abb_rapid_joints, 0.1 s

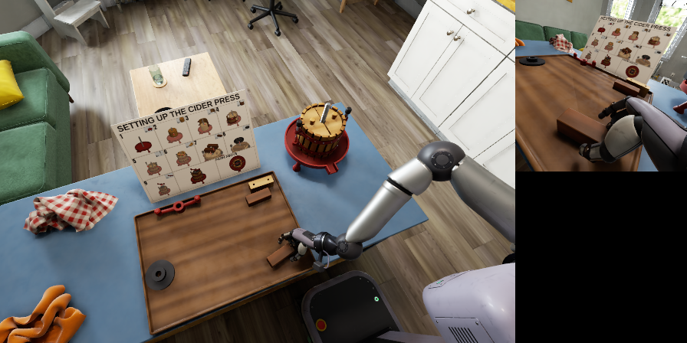R joints 95 -11 50 105 18 50 -18, 341 254 41, -12 56 -82, 98 21 0, 33, tips 12 8 104, 13 71 106, 5 37 63, -8 34 55. Torso joints 731. Base. Camera 208 403 850, 46 -18 -87, -36 -93 0
MoveAbsJ [95.1,-11.0,50.4,105.0,17.6,49.7,-18.0], vmax, fine, tool0;
g_MoveTo 32.9;
Set_thumb [12.5,8.3,104.4];
Set_index [13.0,70.9,105.7];
Set_middle [5.0,36.6,62.6];
Set_ring [-8.3,34.1,55.5];
Set_torso [731.4];
Set_base [0.0,0.0,0.0];

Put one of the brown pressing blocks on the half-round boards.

MoveAbsJ [93.9,-11.3,49.7,104.1,16.6,49.7,-17.6], vmax, fine, tool0;
Set_thumb [12.5,8.2,104.4];
Set_index [13.0,71.1,105.7];
Set_middle [5.0,36.6,62.7];
Set_ring [-8.3,34.0,55.0];
Set_base [-0.1,0.0,0.0];
